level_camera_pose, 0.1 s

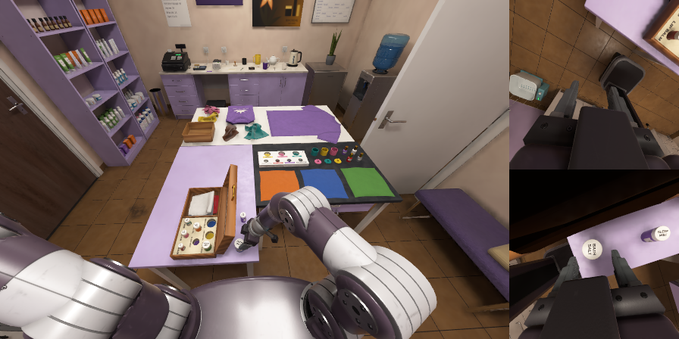R -47 763 317, -42 91 6, 13 0 99, 63. L -465 663 109, 0 100 -1, 93 0 37, 56. Base. Camera 1661, 0 71 71, 100 0 0
R488691329458591506513500599063 L384666277500600499593500537056 B500500500

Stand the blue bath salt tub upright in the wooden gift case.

hold
